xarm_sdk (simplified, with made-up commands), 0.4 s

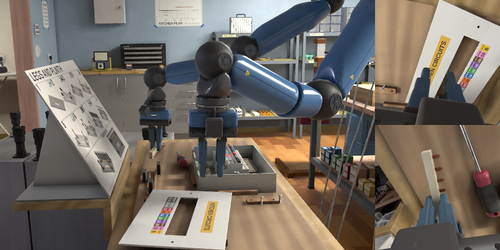R 691 -41 66, 2 1 -100, -98 20 -2, 10. L 562 472 146, 3 2 -100, 100 -1 3, 25. Base. Camera 645 1301 414, -4 -98 -20, -100 5 -1
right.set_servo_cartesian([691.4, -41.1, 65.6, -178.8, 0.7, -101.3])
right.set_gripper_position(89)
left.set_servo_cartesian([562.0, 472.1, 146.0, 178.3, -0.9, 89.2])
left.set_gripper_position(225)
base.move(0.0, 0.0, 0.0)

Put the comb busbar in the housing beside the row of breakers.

right.set_servo_cartesian([690.9, -40.5, 83.0, -178.7, 0.7, -101.3])
right.set_gripper_position(0)
left.set_servo_cartesian([561.9, 472.0, 163.4, 178.3, -0.9, 89.2])
base.move(0.0, -0.1, 0.0)
